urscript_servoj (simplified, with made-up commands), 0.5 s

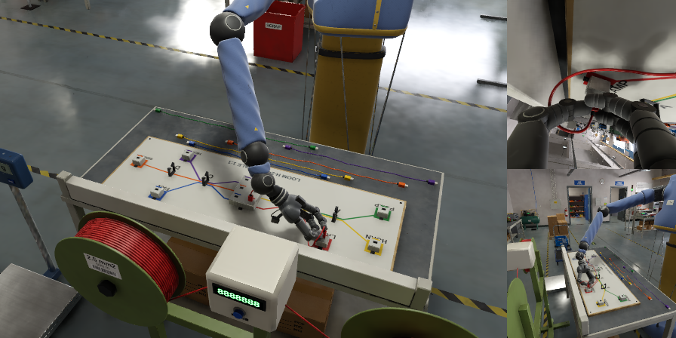R joints 75 28 -123 58 -2 36 -36, 961 -112 67, 15 76 -63, -98 5 -18, 0, tips 0 -11 160, 15 -1 157, -15 17 164. Torso joints 924. Base. Camera 1975 -197 1184, -76 -10 -64, -13 99 0
servoj([1.3111, 0.4941, -2.1537, 1.0181, -0.0373, 0.6362, -0.6305])
rq_move(255)
set_thumb([0.000, -0.011, 0.160])
set_index([0.015, -0.001, 0.157])
set_middle([-0.015, 0.017, 0.164])
set_torso([0.924])
set_base([0.000, 0.000, 0.0000])

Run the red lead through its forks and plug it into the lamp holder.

servoj([1.3958, 0.4478, -2.2099, 1.0602, -0.2345, 0.5349, -0.6361])
set_thumb([0.000, 0.009, 0.145])
set_index([0.015, -0.009, 0.151])
set_middle([-0.015, -0.008, 0.149])
set_base([0.000, 0.000, 0.0002])
